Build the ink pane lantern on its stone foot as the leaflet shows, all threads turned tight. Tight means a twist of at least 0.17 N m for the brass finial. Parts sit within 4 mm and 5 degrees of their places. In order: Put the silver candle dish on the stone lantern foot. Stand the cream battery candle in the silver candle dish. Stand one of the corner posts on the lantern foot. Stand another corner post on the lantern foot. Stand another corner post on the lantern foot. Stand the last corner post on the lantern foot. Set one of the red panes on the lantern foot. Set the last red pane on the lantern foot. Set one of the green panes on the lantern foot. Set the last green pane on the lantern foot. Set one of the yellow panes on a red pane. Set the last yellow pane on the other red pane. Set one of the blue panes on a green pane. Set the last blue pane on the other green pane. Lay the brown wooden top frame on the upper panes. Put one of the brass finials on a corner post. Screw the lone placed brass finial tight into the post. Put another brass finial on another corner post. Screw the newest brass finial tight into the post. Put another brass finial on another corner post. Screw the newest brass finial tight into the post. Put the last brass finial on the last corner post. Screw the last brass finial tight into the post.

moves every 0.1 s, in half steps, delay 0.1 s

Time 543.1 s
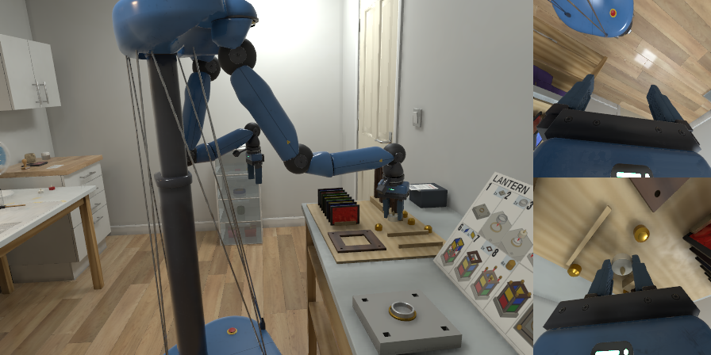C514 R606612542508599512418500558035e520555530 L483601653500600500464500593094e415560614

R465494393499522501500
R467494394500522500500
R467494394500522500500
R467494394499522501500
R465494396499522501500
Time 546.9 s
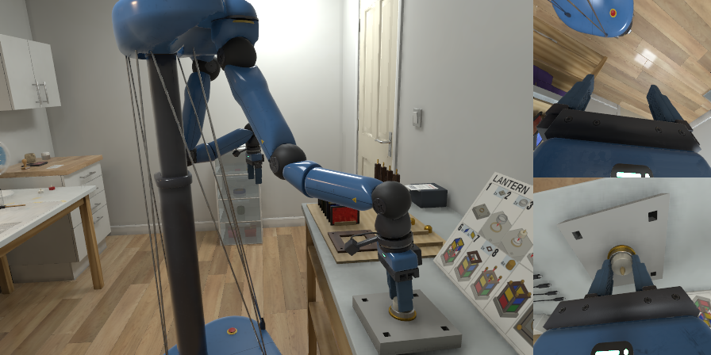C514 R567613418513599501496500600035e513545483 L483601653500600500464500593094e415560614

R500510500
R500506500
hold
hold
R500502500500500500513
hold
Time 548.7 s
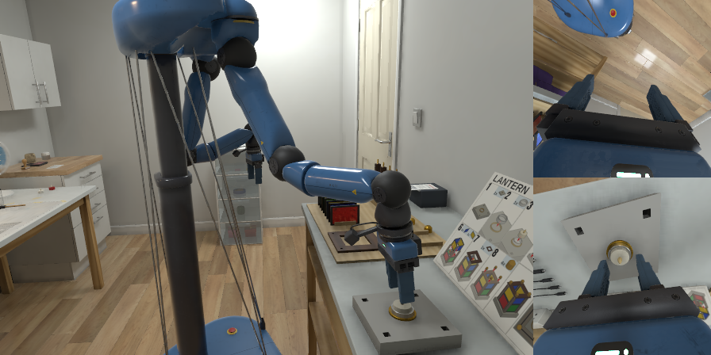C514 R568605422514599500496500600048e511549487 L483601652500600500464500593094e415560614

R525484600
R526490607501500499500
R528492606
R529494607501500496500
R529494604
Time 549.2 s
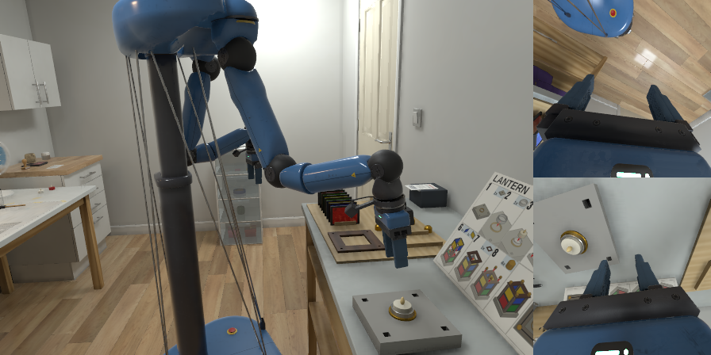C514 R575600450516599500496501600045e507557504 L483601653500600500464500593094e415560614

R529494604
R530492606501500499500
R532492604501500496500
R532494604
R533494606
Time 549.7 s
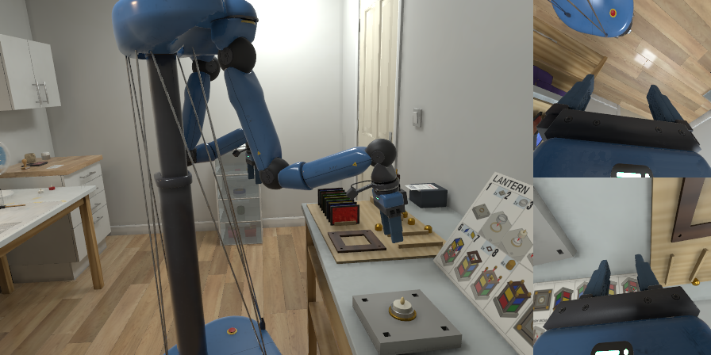C514 R583598479519598500496501600045e504561516 L483601653500600500464500593094e415560614

R535492604500498497500
R533492603501498496500
R532492604
R530492603501500499500
R529492604500500497500
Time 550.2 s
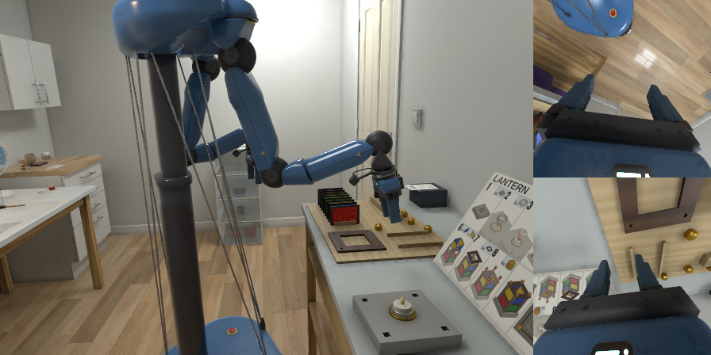C514 R592596508520598500495501600045e505561524 L483601653500600500464500593094e415560614

R528492606501500496500
R525492606
R523492604501500499500
R522492606501500496500
R519492606
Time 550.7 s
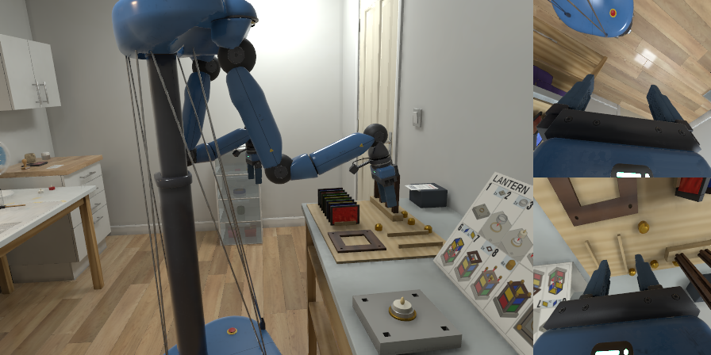C514 R599594538523597500496501600045e510560532 L483601653500600500464500593094e415560614

R518492607
R518492605501500499500
R520494596501500496500
R526496576
R530500555
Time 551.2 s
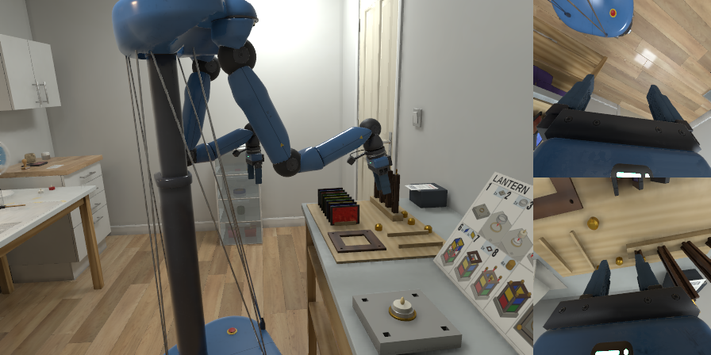C514 R605593566525597501496501600045e517556541 L483601653500600500464500593094e415560614

R530502529
R524502510
R514500500
hold
hold
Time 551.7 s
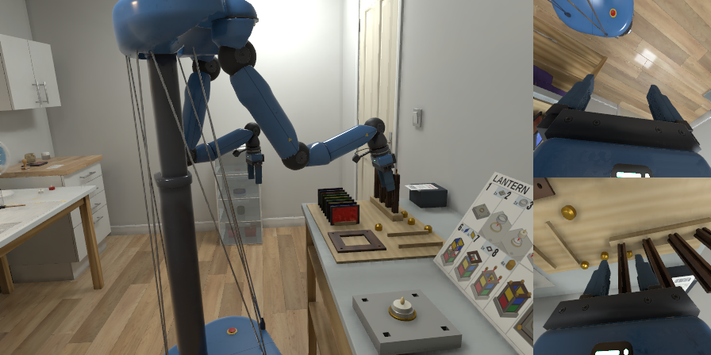C514 R611593572525597501496500600045e522553544 L483601653500600500464500593094e415560614

hold
hold
hold
R518498501500498500500
R535498501
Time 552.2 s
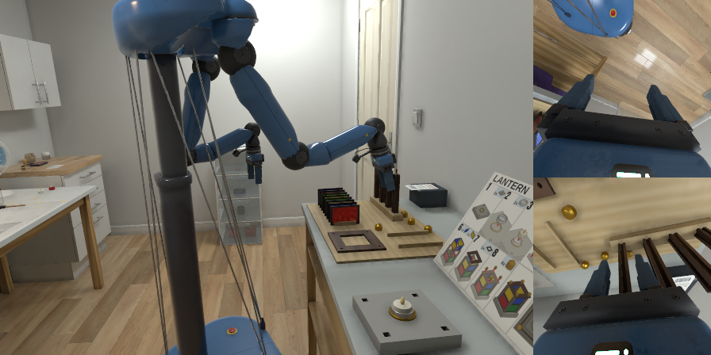C514 R612593572526597501495500600045e524552544 L483601653500600500464500593094e415560614

R541500501
R535502501
R521502501
hold
hold
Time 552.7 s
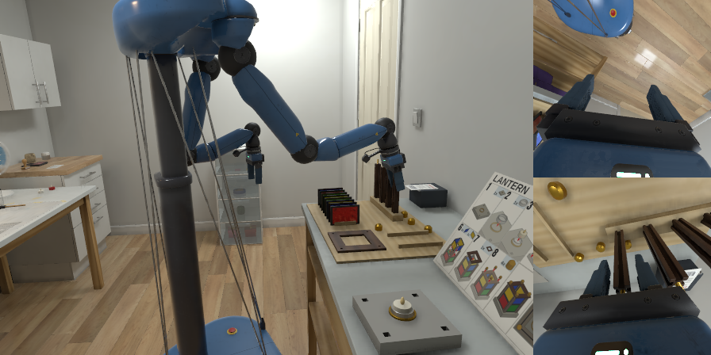C514 R620594572525597501495500600045e530548545 L483601653500600500464500593094e415560614

R497498500500500500460
R500498500500500500460
R500498500500500500460
R500500500500500500463
hold
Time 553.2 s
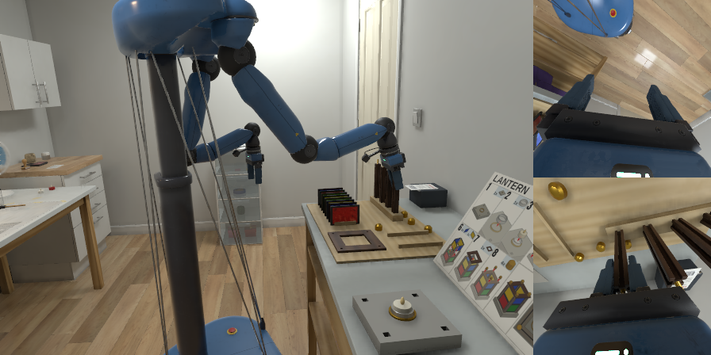C514 R620593572525597501495500600024e530548545 L483601653500600500464500593094e415560614

hold
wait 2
R500470500
R500440497
R497430480
R490438456
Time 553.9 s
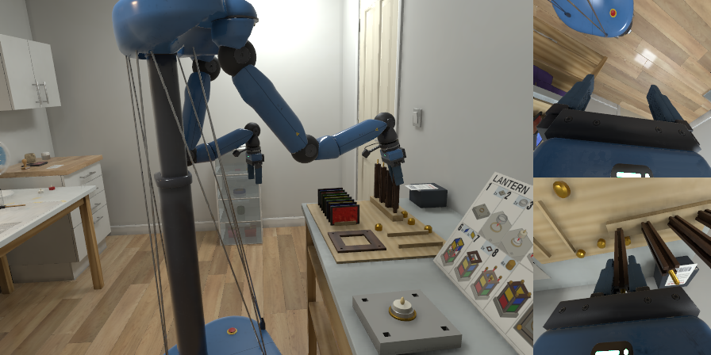C514 R620585571526597501495500600023e531547545 L483601653500600500464500593094e415560614

R485458427500498500500
R481480403
R478494391
R478498391
R478500391
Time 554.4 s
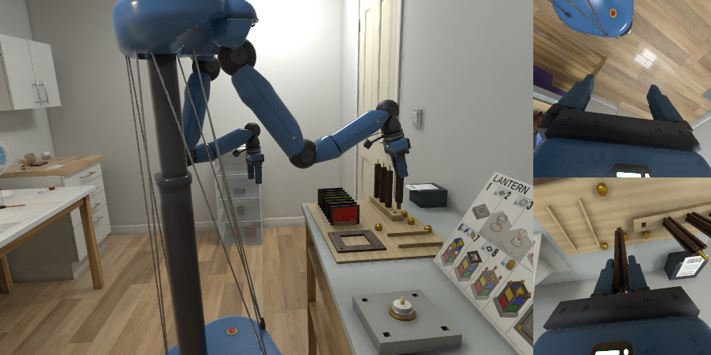C514 R615577547526597502494500600023e526552534 L483601652500600500464500593094e415560614

R478498391
R478498394
R478500394
R479498393500498500500
R478498391
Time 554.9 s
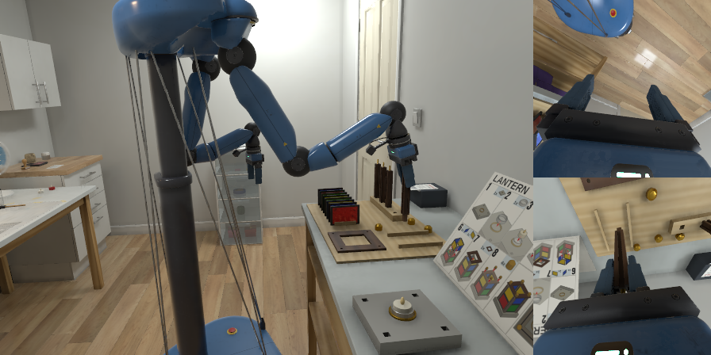C514 R609577517526597502494500600023e522555523 L483601653500600500464500593094e415560614

R478500391
R479498393
R479498393
R478498391
R478498391
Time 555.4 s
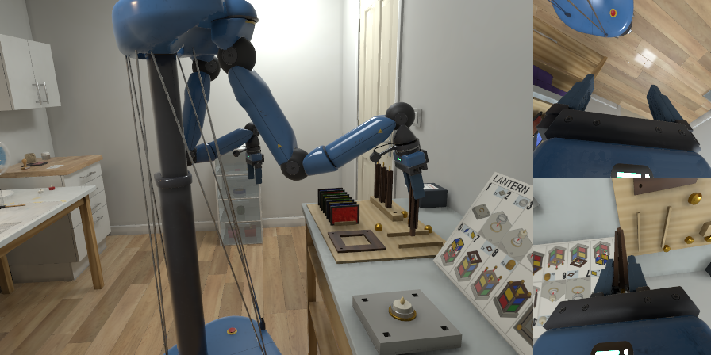C514 R603577487526597502493499600023e520554511 L483601653500600500464500593094e415560614

R479498393499498499500
R478498391
R478498391
R478498394499500501500
R478498394
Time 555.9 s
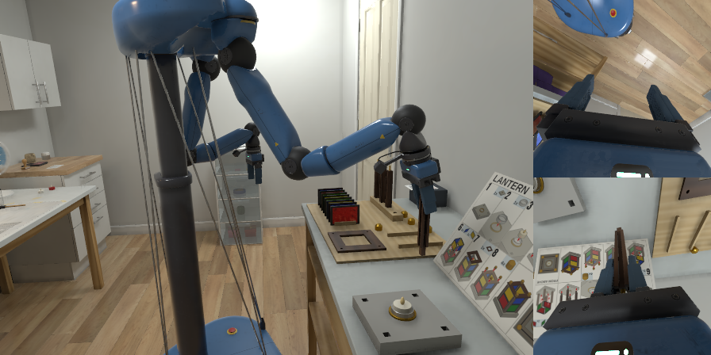C514 R597576457526597502492500600023e521549497 L483601653500600500464500593094e415560614

R478498391
R478498391
R479496393
R478496394
R478498397499498499500
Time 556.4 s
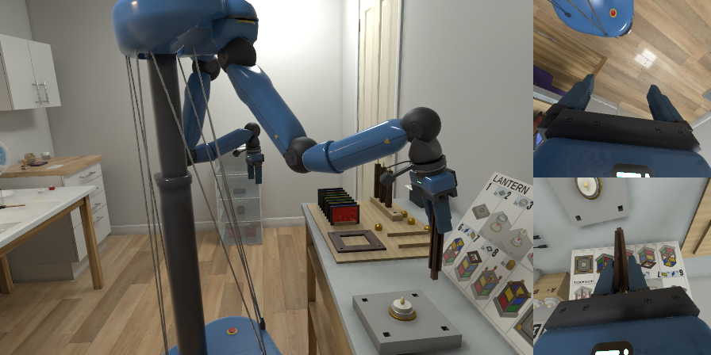C514 R591576426526597502492500600023e523538480 L483601653500600500464500593094e415560614

R481502405
R485512424
R490522445
R494526472
R499522490499500501500
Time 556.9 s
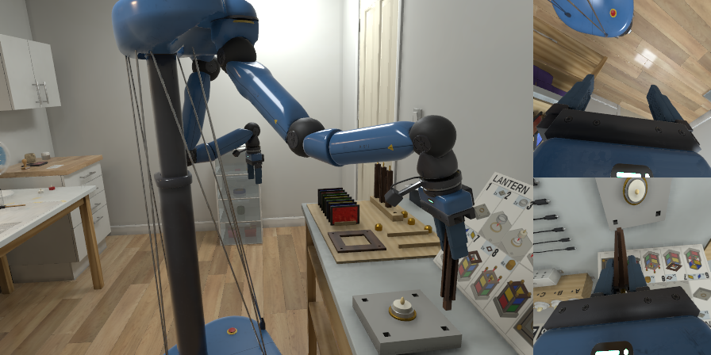C514 R587580405526596503491500600023e524526468 L483601652500600500464500593094e415560614

R501512499
hold
hold
hold
hold
hold
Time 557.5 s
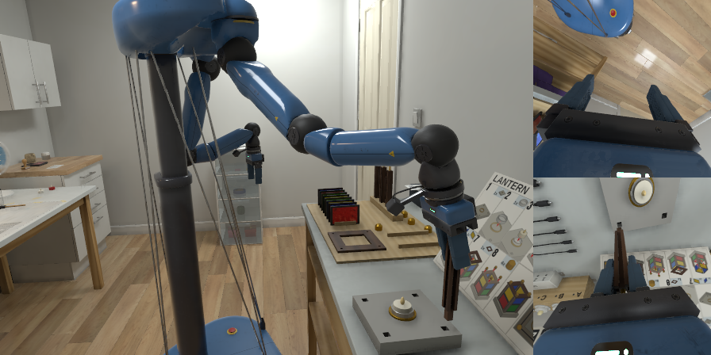C514 R587582405525597502491500600023e524526468 L483601652500600500464500593094e415560614

hold
R499502501
R497506500
R497508500
R497510500
R497510500
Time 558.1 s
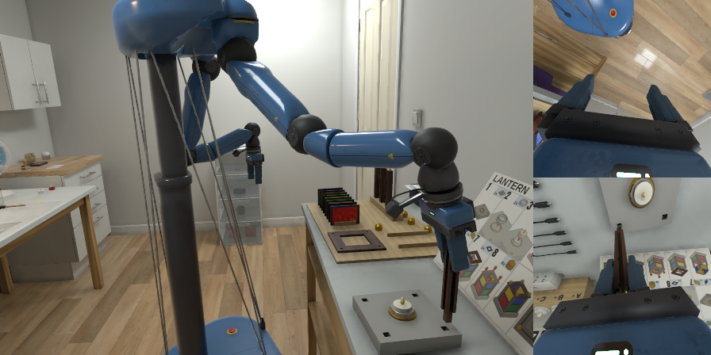C514 R586584405525597502491500600023e524526468 L483601653500600500464500593094e415560614

R497510500500502500500
R499510501
R499510501
R499510501
R497510500
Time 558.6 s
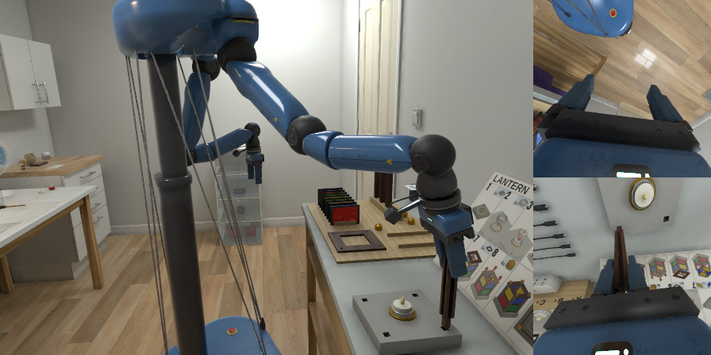C514 R586587405525597502492500600023e524527468 L483601653500600500464500593094e415560614

R497508500
R499508501
R500510500
R500512500
R500510500
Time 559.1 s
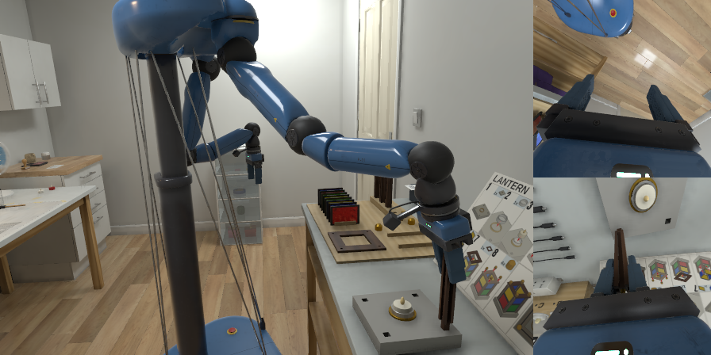C514 R586590405526597502492500600023e524526468 L483601653500600500464500593094e415560614

R500508500
R500508500
R500510500
R500510500
R499510501
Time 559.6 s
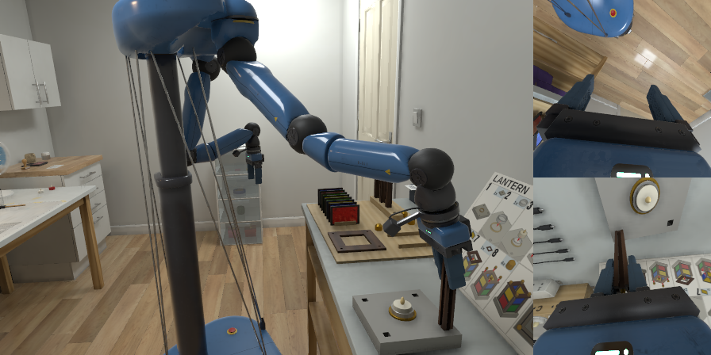C514 R586593405525597502492500600023e524526468 L483601653500600500464500593094e415560614

R500506500
hold
R500498500
hold
R500500500
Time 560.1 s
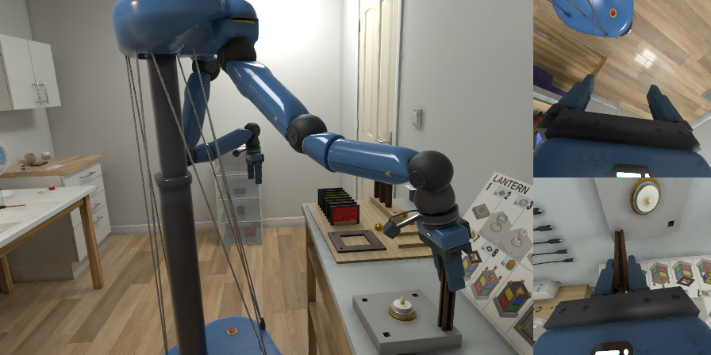C514 R586594405525597502492500600023e524526468 L483601653500600500464500593094e415560614

hold
hold
hold
R500500500500500500519
hold
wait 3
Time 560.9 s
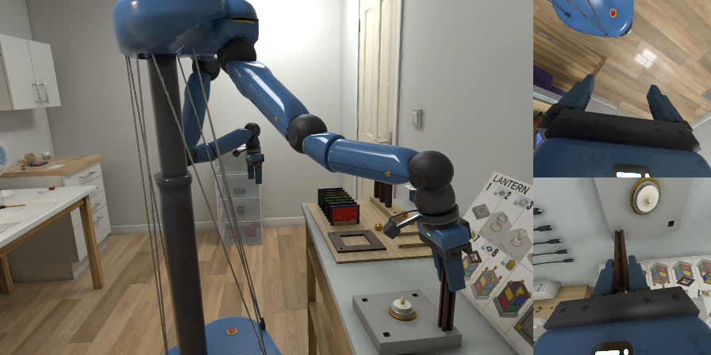C514 R586594405525597502492500600038e524526468 L483601653500600500464500593094e415560614

hold
hold
hold
hold
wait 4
R473494499
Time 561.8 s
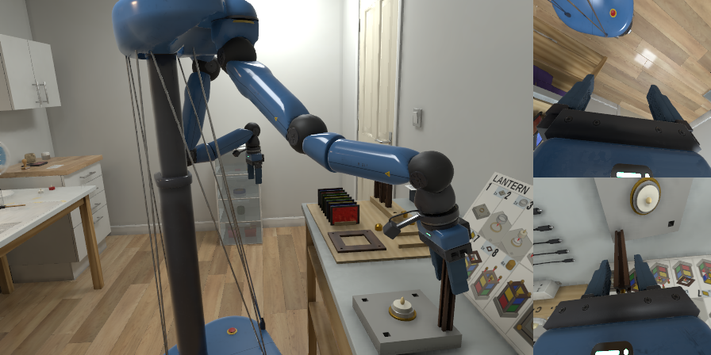C514 R586594405525597502492500600042e524526468 L483601653500600500464500593094e415560614

R449490498500500500503
R448492510
R459492527
R469496560
R481498591
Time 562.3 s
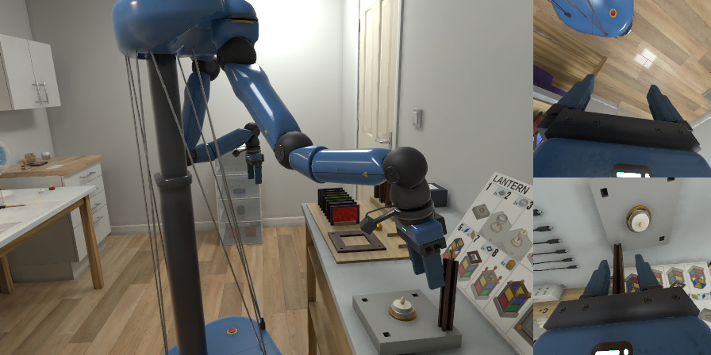C514 R574591411526597502492500600045e515540477 L483601652500600500464500593094e415560614

R488500606
R491500609
R492500610503500500500
R495500610
R496502609
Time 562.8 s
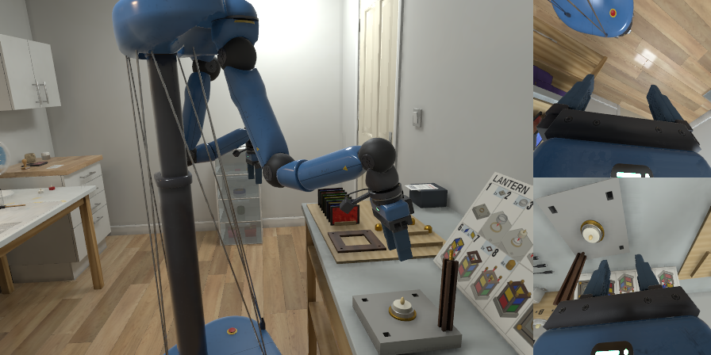C514 R571591441526597502492500600045e506556498 L483601653500600500464500593094e415560614

R499502609
R502500612
R504500610
R506500610500502500500
R511500609
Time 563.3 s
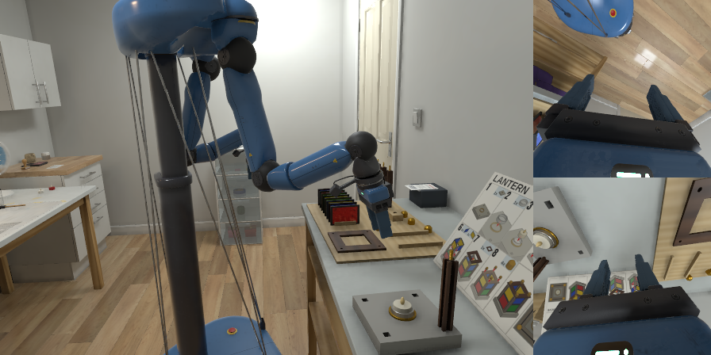C514 R572591471526597501493501600045e497562515 L483601653500600500464500593094e415560614

R513500606
R518500607
R525500606
R530502603
R537500602
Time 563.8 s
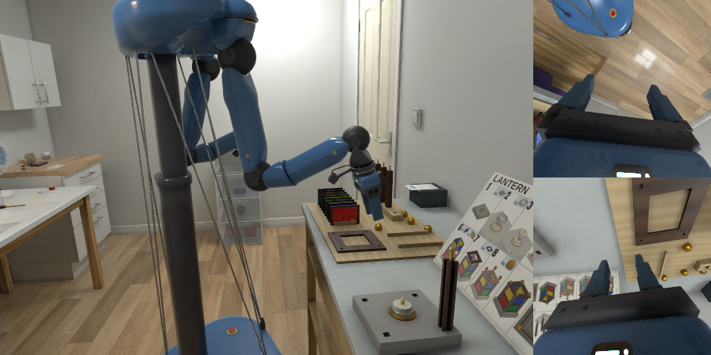C514 R577591501526597501493501600045e492564524 L483601653500600500464500593094e415560614

R545500600503500500500
R546500599
R544498597
R543500599500502500500
R540500602
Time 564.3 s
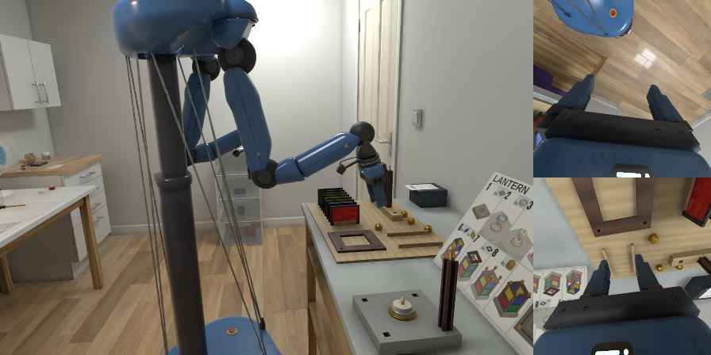C514 R589591528525597501494500600045e499563528 L483601653500600500464500593094e415560614

R536498603501500499500
R532498602
R528498603
R526498604
R525498606
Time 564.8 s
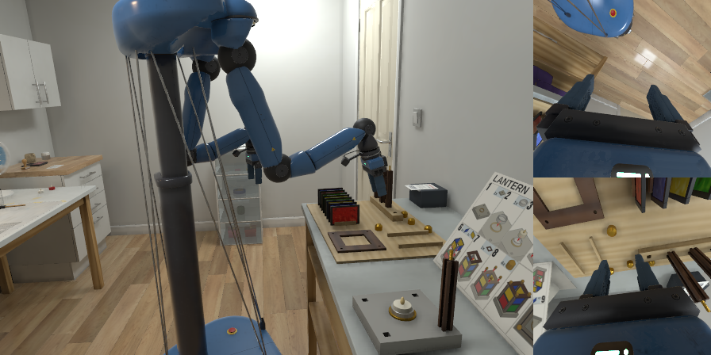C514 R598591558526597501494500600045e509560536 L483601653500600500464500593094e415560614

R523498604
R520500602501502499500
R522500595
R527500575
R531502554
